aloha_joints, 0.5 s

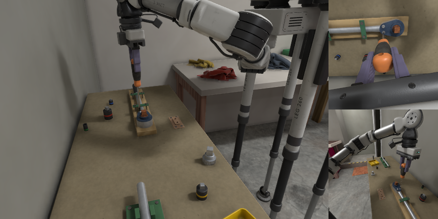R joints -52 108 69 99 67 106 120, 699 -13 220, -2 -1 -100, -11 99 -1, 29. Torso joints 584. Camera 799 677 392, -24 -87 -44, -96 29 -4
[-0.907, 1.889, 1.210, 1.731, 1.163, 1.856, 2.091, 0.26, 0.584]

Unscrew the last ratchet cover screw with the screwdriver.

[-0.904, 1.898, 1.213, 1.726, 1.160, 1.859, 2.333, 0.18, 0.582]
